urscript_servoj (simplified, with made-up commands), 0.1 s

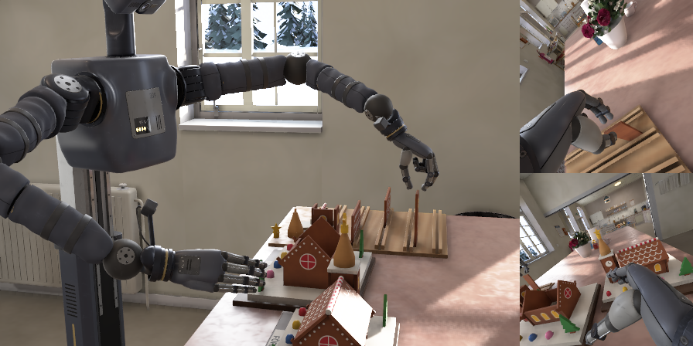R joints 55 70 -92 96 -143 -22 -86, 533 -235 1024, 13 89 -44, 98 -4 20, 96, tips 15 -12 123, 21 106 124, 4 106 125, -13 107 122, -28 104 102. L joints 102 50 -121 75 73 -44 53, 680 391 1073, 0 0 -100, -97 -26 0, 22, tips 15 -29 125, 24 -65 126, 7 -65 125, -10 -40 66, -21 -39 60. Torso joints 823. Base. Camera 1211 -1238 1480, -51 83 -22, 85 52 -2
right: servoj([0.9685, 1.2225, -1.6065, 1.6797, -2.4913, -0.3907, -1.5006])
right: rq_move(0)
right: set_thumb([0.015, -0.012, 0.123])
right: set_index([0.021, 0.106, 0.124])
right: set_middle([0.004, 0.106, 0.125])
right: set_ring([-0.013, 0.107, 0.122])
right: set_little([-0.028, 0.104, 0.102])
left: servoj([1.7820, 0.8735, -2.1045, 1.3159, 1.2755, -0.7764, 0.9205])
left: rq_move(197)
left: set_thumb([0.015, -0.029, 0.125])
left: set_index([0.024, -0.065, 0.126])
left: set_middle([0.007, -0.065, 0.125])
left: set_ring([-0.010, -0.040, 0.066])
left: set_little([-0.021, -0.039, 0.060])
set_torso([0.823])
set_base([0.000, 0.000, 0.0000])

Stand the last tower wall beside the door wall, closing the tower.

left: servoj([1.7497, 0.8679, -2.1035, 1.3035, 1.2552, -0.7523, 0.9360])
left: rq_move(223)
left: set_thumb([0.015, -0.033, 0.125])
left: set_index([0.024, -0.059, 0.126])
left: set_middle([0.007, -0.060, 0.125])
left: set_little([-0.022, -0.039, 0.059])
set_base([0.000, 0.000, 0.0002])
